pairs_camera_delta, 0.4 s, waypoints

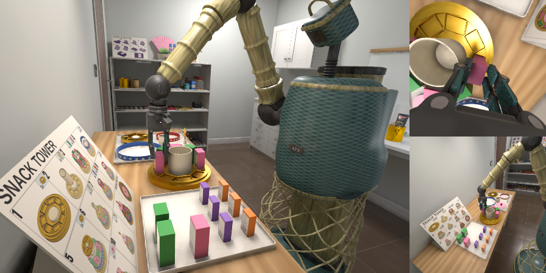R -170 56 817, -5 96 29, -94 5 -33, 34. Camera 400, 5 -96 -29

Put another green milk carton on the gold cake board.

position x=+10 y=-24 z=-46 rotation rx=-0.1 ry=+0.0 rz=+0.1 grip=+3
